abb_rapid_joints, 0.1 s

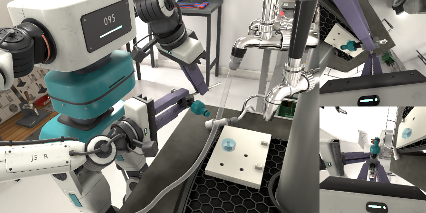R joints 64 73 -93 125 18 26 -45, 389 -57 1053, 26 97 0, 0 0 -100, 26. L joints 118 -7 -102 85 105 -102 147, 417 -4 1062, 22 41 -89, -88 48 0, 5. Torso joints 378. Base. Camera 652 -597 1417, -44 72 -54, 87 48 -7
T_ROB_R: MoveAbsJ [64.0,72.7,-93.0,125.0,18.5,25.7,-44.5], vmax, fine, tool0;
T_ROB_R: g_MoveTo 25.8;
T_ROB_L: MoveAbsJ [117.8,-6.8,-101.9,85.1,104.8,-102.2,147.4], vmax, fine, tool0;
T_ROB_L: g_MoveTo 5.1;
Set_torso [377.9];
Set_base [0.0,0.0,0.0];

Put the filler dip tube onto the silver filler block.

T_ROB_R: MoveAbsJ [64.1,71.5,-92.6,125.0,19.0,24.4,-44.6], vmax, fine, tool0;
T_ROB_R: g_MoveTo 0.0;
T_ROB_L: MoveAbsJ [117.7,-7.5,-100.9,84.7,105.6,-101.5,147.6], vmax, fine, tool0;
T_ROB_L: g_MoveTo 0.1;
